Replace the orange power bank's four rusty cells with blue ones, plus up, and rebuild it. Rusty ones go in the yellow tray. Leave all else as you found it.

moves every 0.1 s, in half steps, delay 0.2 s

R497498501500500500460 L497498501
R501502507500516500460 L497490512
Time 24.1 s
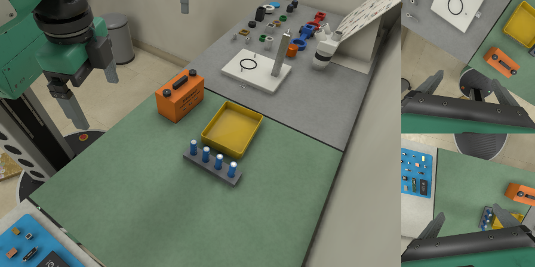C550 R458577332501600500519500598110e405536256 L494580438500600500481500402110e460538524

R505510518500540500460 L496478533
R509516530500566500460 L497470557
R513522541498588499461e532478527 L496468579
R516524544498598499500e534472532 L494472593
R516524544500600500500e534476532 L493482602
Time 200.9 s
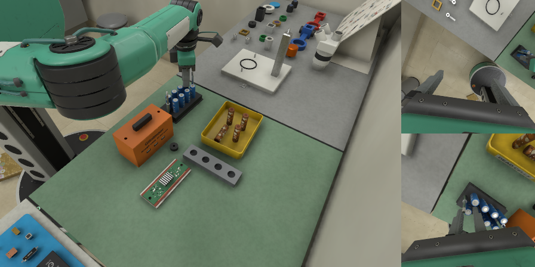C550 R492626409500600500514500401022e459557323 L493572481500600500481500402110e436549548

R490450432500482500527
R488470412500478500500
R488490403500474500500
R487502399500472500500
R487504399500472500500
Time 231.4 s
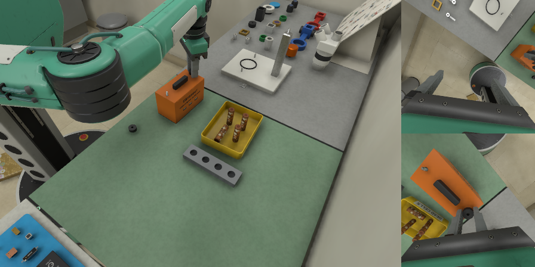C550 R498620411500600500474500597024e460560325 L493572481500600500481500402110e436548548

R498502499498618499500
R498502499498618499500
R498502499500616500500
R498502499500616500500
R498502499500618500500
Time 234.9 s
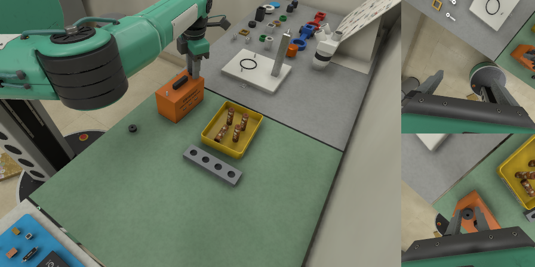C550 R498620411500600500554500416030e460555326 L493572481500600500481500402110e436548548

R498498499503384499500
R498498499503384499500
R499498497500382500500e501506503
R499498497500384500500
R496498498502386501500
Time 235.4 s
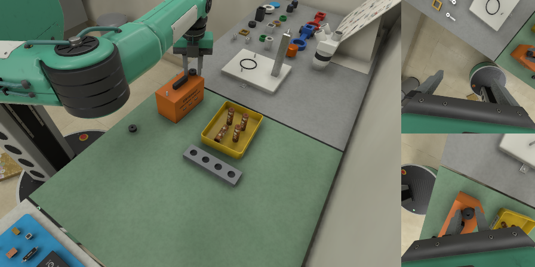C550 R498620411500600500600500501030e460558325 L493572481500600500481500402110e436548548

R496498498502384501500
R498498499500384500500
R498498499500384500500
R498498499502384501500
R496498498502384501500
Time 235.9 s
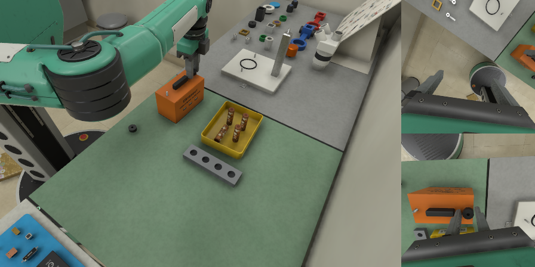C550 R498620411500600500543500590030e460560325 L493572481500600500481500402110e436548549

R497498497500384500500
R498496499500392500497
R498498499502432501500
R498498499500478500497
R498498499501498498500
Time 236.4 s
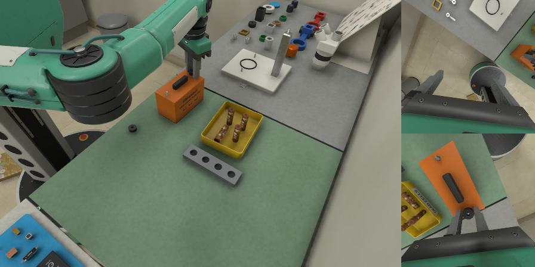C550 R498620411500600500441500580027e460562325 L493572481500600500481500402110e436548549

R498498499501500498497
hold
hold
hold
R497498497500550500500
R497498497500600500500
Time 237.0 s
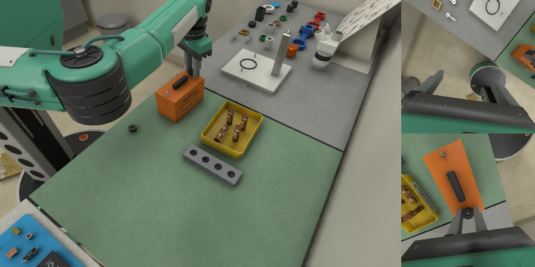C550 R498620411500600500433500574024e460562325 L493572481500600500481500402110e436548549

R496498498498616499500
R498498499498616499500e499488506
R498498499500616500500
R498498499500616500500
R498498499498616499500
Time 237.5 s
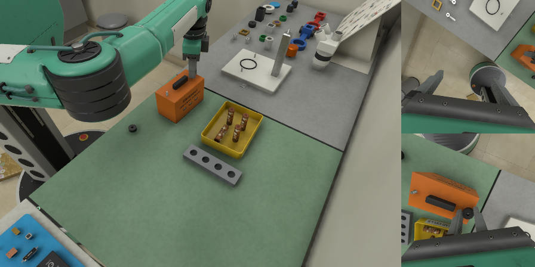C550 R498620411500600500519500598024e460560325 L493572481500600500481500402110e436548548

R498498499498618499500
R498498499500618500500
R498498499500616500500
R498498499498616499500
R498498499498616499500
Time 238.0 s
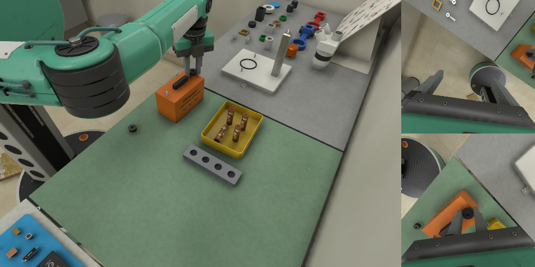C550 R498620411500600500596500527024e460558326 L493572481500600500481500402110e436548548

R498498499500616500500
R498498499500616500500
R498498499498618499500
R498498499498618499500e499484506
R498498499498616499500
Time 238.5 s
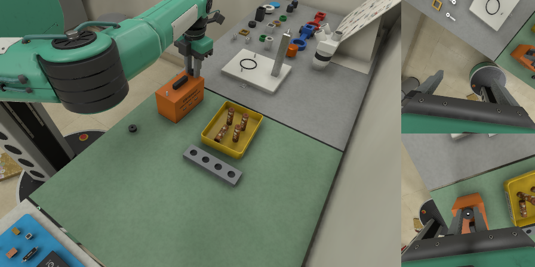C550 R498620411499600500567500425024e460556326 L493572481500600500481500402110e436548548

R499498497498614499500
R499498497498616499500
R499498497498616499500
R499498497498616499500
R498498499498616499500
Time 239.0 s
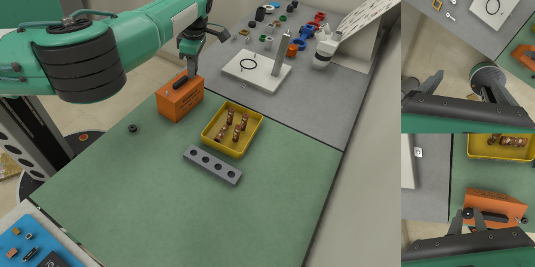C550 R498620411499600500463500407024e459552327 L493572481500600500481500402110e436548548

R499498497498616499500
R499498497498610499506
R497498497498568499500
hold
R498498499
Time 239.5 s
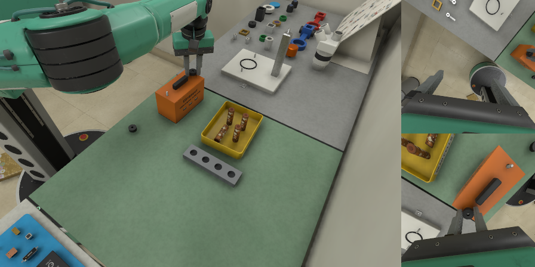C550 R498620411500600500401500485030e459548327 L493572481500600500481500402110e436548548

R498498499500492500500
R496498500500450500500
R496498498500406500500
R499498497502388501500
R498498499502384501500
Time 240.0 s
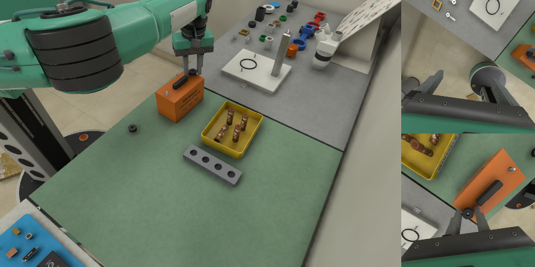C550 R498620411500600500407500464030e459549327 L493572481500600500481500402110e436548548

R498498499501384498500
R496498498501384498500
R498498499502384501500
R499498497502384501500
R498498499500382500500e501508503
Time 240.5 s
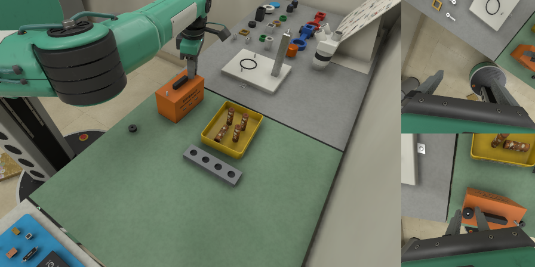C550 R498620411500600500491500400030e459553326 L493572481500600500481500402110e436548548

R496498498500384500500
R496498498502386501500
R499498497502384501500
R499498497503382499500
R498498499502382501500
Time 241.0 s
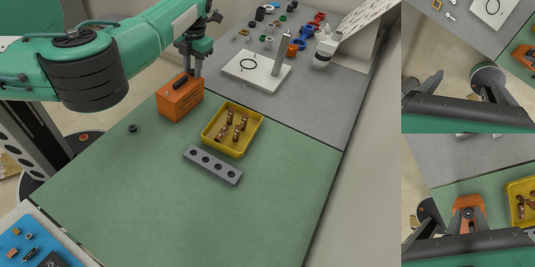C550 R498620411500600500585500447030e460556326 L493572481500600500481500402110e436548548

R498498499500386500500
R498498499500384500500
R496498498502384501500
R496498498502384501500
R496498498502384501500
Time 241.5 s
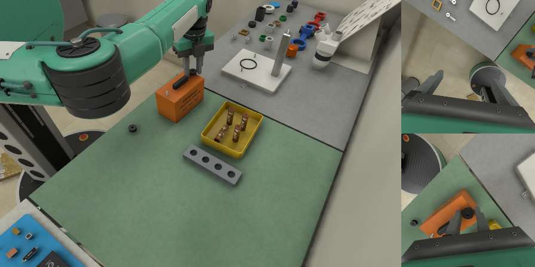C550 R498620411500600499585501553030e460559326 L493572481500600500481500402110e436548548

R498500499502384501500
R499500497501384498500
R499498497501382498500
R498496499502384501500
R498498499502392501497
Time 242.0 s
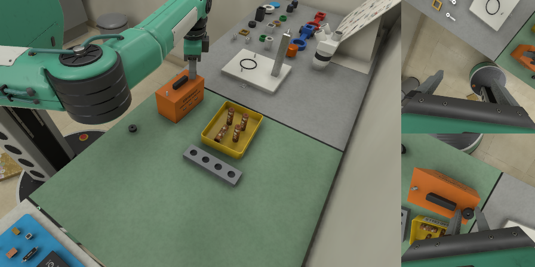C550 R498620411500600500490500599030e460561325 L493572481500600500481500402110e436548548

R496498498500434500500
R496498498498476499497
hold
R498498499500500500497
hold
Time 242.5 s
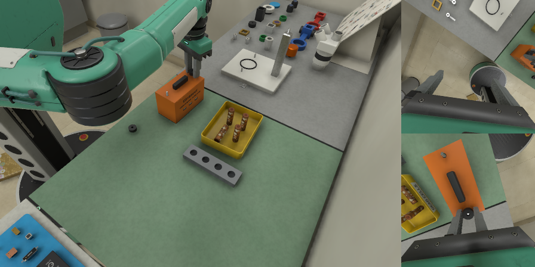C550 R498620411500600500432500574025e460562325 L493572481500600500481500402110e436548548

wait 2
R498498499500550500500e499492502
R498498499500600500500
R498498499500616500500
R498498499499618497500
R498498499498618499500
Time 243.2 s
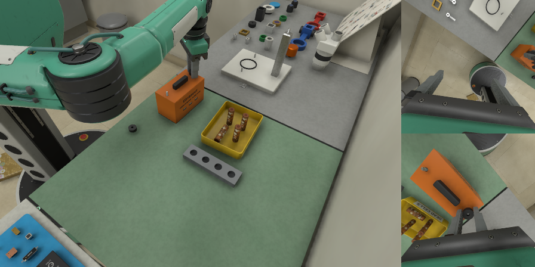C550 R498620411499600500474500597024e460561325 L493572481500600500481500402110e436548548

R499498497500616500500
R499498497500616500500
R499498497498616499500
R499498497498618499500
R499498497498616499500
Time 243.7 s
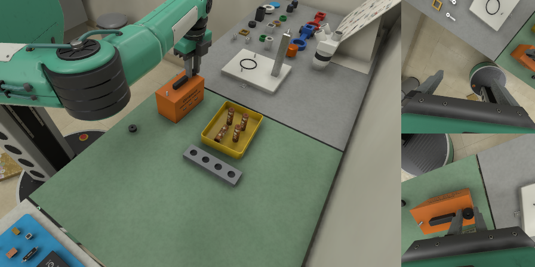C550 R498620411499600500567500574024e460560325 L493572481500600500481500402110e436548548

R497498497498618499500
R497498497498618499500
R496498498498616499500
R496498498498616499500
R496498498498616499500e499486506
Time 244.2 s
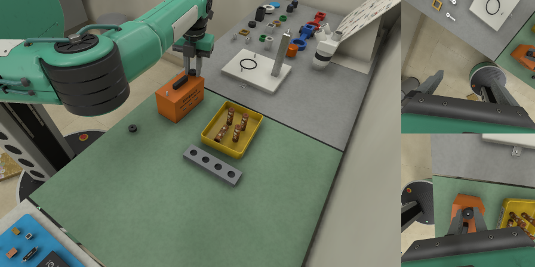C550 R498620411500600500592500461024e460558326 L493572481500600500481500402110e436548548

R496498498498616499500
R496498498498616499500
R496498498498616499500
R496498498498616499500
R496498498498616499500
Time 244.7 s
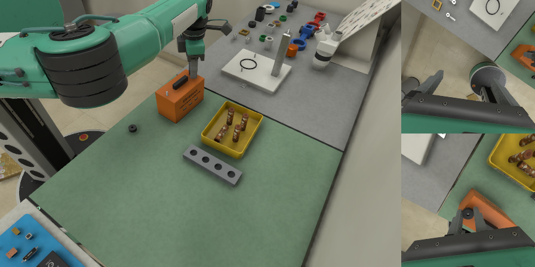C550 R498620411500600500506500400024e459554326 L493572481500600500481500402110e436548548

R496498498498616499500
R496498498498616499500
R496498498498616499500
R496498498500608500506e499484508
R496498498500566500500
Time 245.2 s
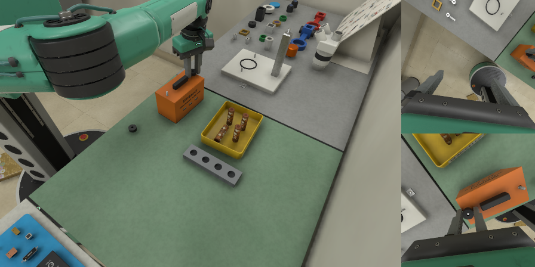C550 R498620411500600500413500451024e459551327 L493572481500600500481500402110e436548548

R499498497500516500500
R499498497500454500500
R499498497500406500500
R498498499500388500500
R498498499502384501500
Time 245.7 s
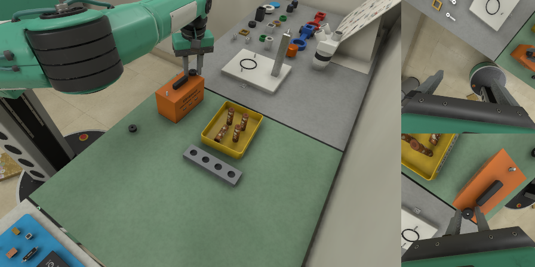C550 R498620411500600500404500473030e459549327 L493572481500600500481500402110e436548548

R498498499502382501500
R496500498500384500500
R498498499501384498500
R498498499503382499500
R497498497502384501500
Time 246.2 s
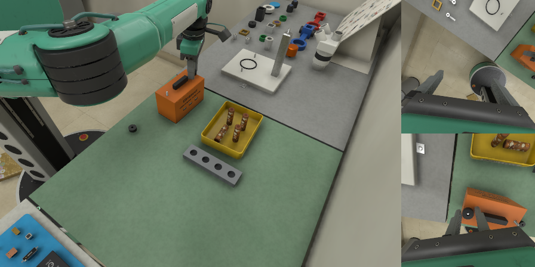C550 R498620411500600499490499400030e459553327 L493572481500600500481500402110e436548548

R497498497500386500500
R498498499500384500500
R498498499502384501500
R498498499502384501500
R498498499502384501500
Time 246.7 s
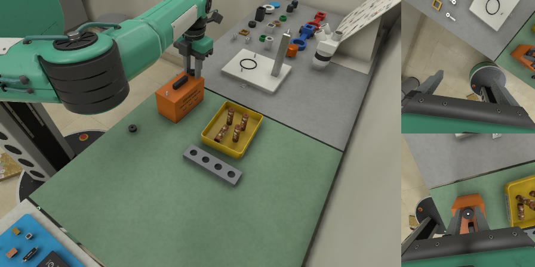C550 R498620411500600499585500448030e460557326 L493572481500600500481500402110e436548548

R498498499502384501500e501506503
R497498497500384500500
R497498497501384498500
R498498499502384501500
R498498499502384501500
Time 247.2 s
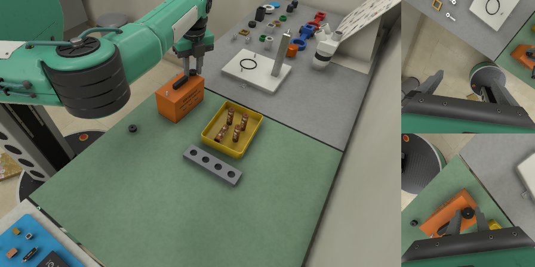C550 R498620411500600499585500553030e460559326 L493572481500600500481500402110e436548548

R498498499502382501500
R498498499500384500500
R498498499500384500500
R496498498502384501500
R496498498502392501497
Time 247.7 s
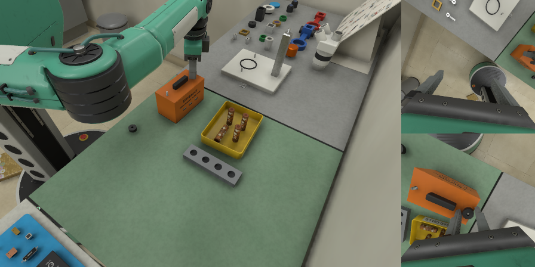C550 R498620411500600500489500599030e460561325 L493572481500600500481500402110e436548549

R496498498501434498500
R498498499
R499498497500496500497
hold
R498498499500500500497
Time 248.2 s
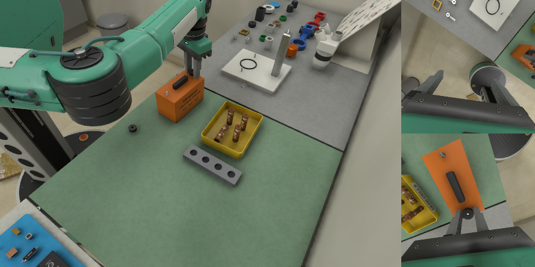C550 R498620411500600500433500574024e460562325 L493572481500600500481500402110e436548548

hold
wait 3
R498498499500550500500
R498498499498600499500
R498498499498616499500
R496498498500616500500e499490502
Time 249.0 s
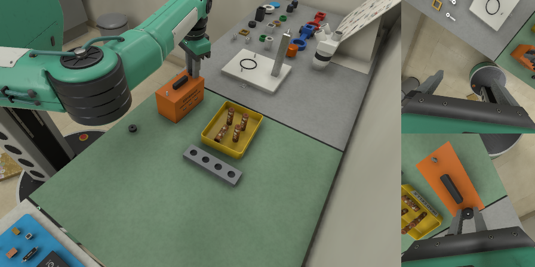C550 R498620411500600500454500589024e460562325 L493572481500600500481500402110e436548548

R496498498501616498500
R496498498498616499500
R496498498500616500500
R498498499500616500500
R498498499498618499500
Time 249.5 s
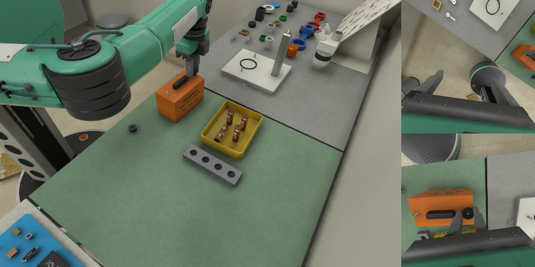C550 R498620411500600500550500587024e460560325 L493572481500600500481500402110e436548548

R498498499498616499500
R498498499498614499500
R496498498500616500500
R496498498500616500500
R496498498498616499500
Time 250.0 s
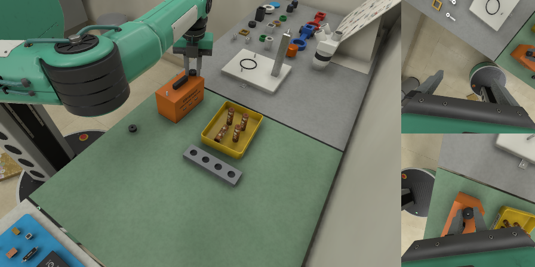C550 R498620411500600500599500483024e460558326 L493572481500600500481500402110e436548548

R496498498498616499500
R496498498500618500500
R499498497500616500500
R497498497498616499500
R496498498498618499500e499486506
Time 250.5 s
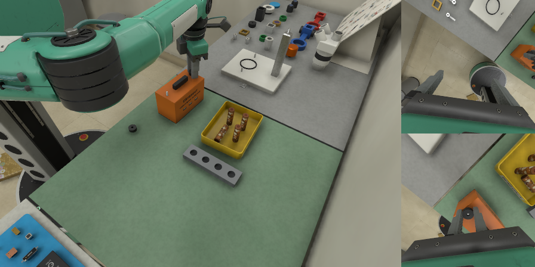C550 R498620411500600500528500404024e460556326 L493572481500600500481500402110e436548548

R496498498498616499500
R496498498498618499500
R496498498497618501500
R496498498499614502500
R499498497500606500506
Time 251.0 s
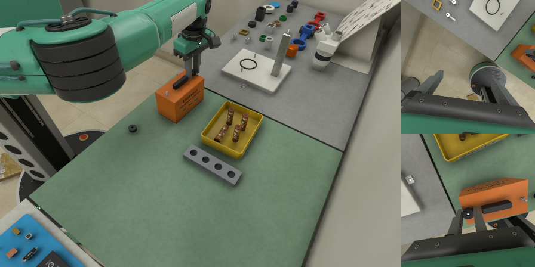C550 R498620411500600500426500433024e459552326 L493572481500600500481500402110e436548548

R499498497498568499500
hold
R496498498500504500500
R496498498500492500500
R498498499500450500500
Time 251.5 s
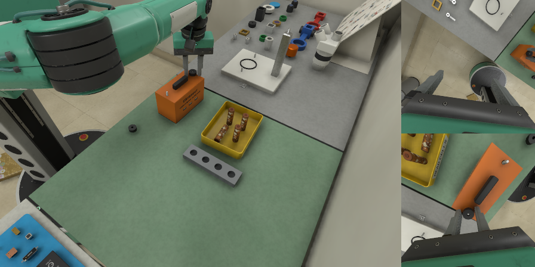C550 R498620411500600500401500489030e459549327 L493572481500600500481500402110e436548548

R498498499502406501500
R498498499502388501500e502512501
R499498497500384500500
R496498498501384498500
R496500498503384499500
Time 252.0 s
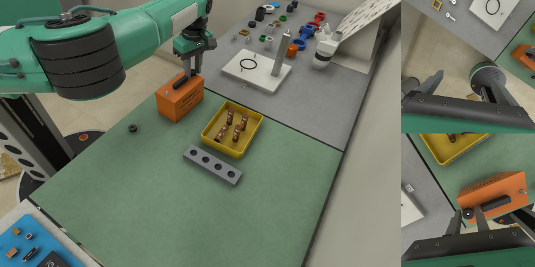C550 R498620411500600500431500428030e459551327 L493572481500600500481500402110e436548548

R498498499502384501500
R499498497500384500500
R498498499500382500500
R498498499502384501500
R498498499502384501500
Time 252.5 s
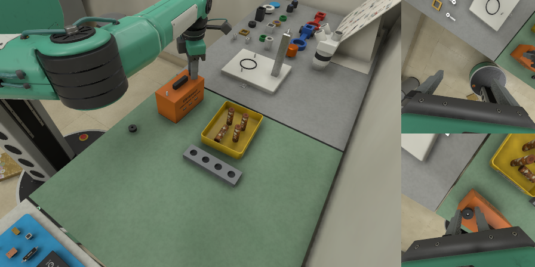C550 R498621411500600499534499406030e460555326 L493572481500600500481500402110e436548548

R497498497502384501500
R496498498502382501500
R498498499503384499500
R498498499501386498500
R499498497500384500500
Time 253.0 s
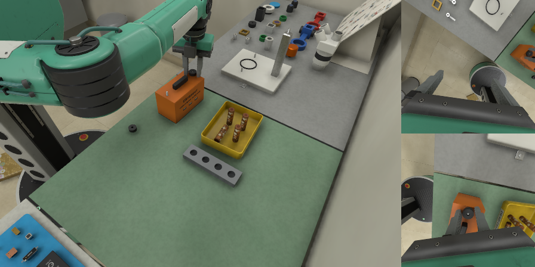C550 R498620411499600500599500490030e460558326 L493572481500600500481500402110e436548548

R498498499502384501500
R498498499502382501500
R496498498500382500500
R496498498500384500500e500498504
R498498499502384501500
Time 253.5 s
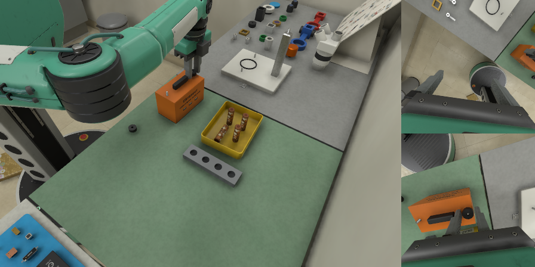C550 R498620411500600500553500585030e460561325 L493572481500600500481500402110e436548548

R498498499502384501500
R497500497500384500500
R497498497501392498497
R498498499500434500500
R498498499500478500497
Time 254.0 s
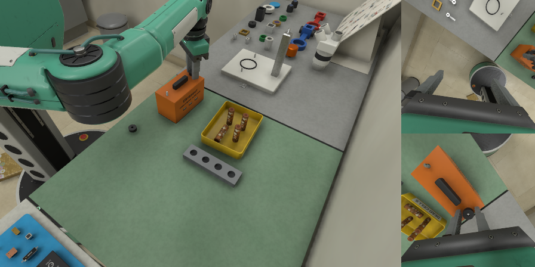C550 R498621411500600500448500586030e460562325 L493572481500600500481500402110e436548548

hold
R498498499500500500497
hold
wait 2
R498498499500550500500
R498498499500600500500
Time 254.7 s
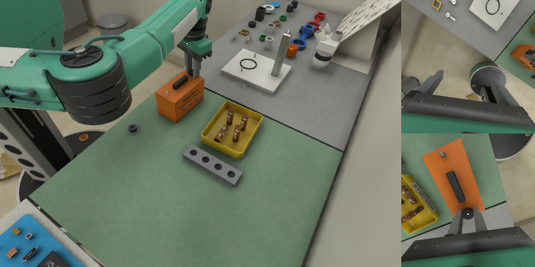C550 R498621411500600500433500574024e460562325 L493572481500600500481500402110e436548548

R498498499500614500500
R499498497498616499500
R499498497498616499500
R498498499499616497500
R498498499499616497500
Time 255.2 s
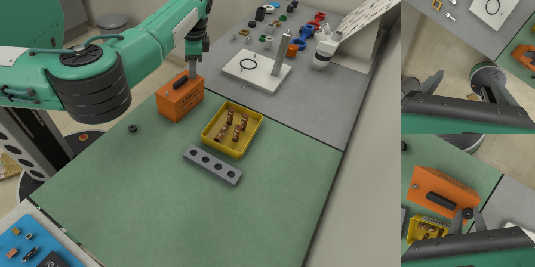C550 R498621411499600500508500600024e460561326 L493572481500600500481500402110e436548548

R498498499500616500500
R498498499500618500500
R497498497498616499500e500488504
R497498497498616499500
R496498498498618499500
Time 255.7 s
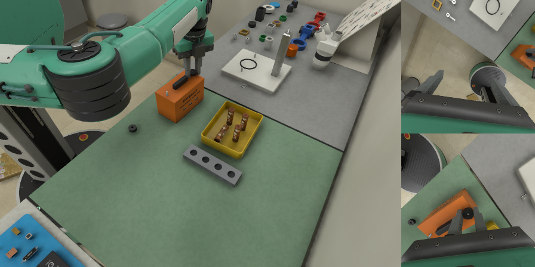C550 R498621411500600500593500537024e460560325 L493572481500600500481500402110e436548548

R498498499500618500500
R498498499500616500500
R496498498498616499500
R497498497498618499500
R497498497498616499500
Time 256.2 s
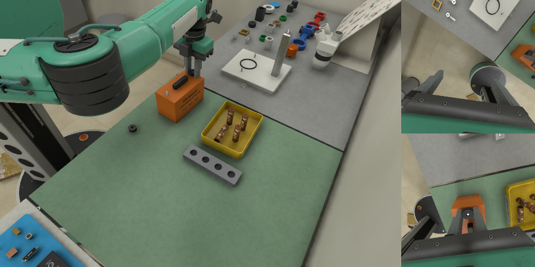C550 R498621411500600500575500434024e460557326 L493572481500600500481500402110e436548548

R496498498498614499500e499482508
R498498499498616499500
R498496499498618499500
R496496498498618499500
R496498498500618500500
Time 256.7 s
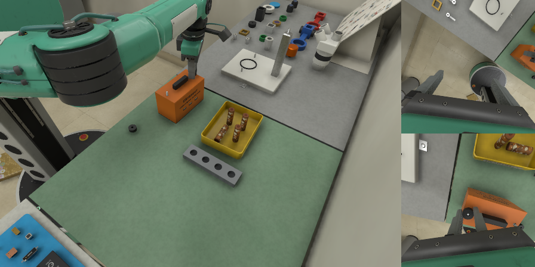C550 R498621411500600500473500404024e459553326 L493572481500600500481500402110e436548548

R496498498500616500508
R499498497497608501510
R497498497497566501506
R496498498500522500500
hold
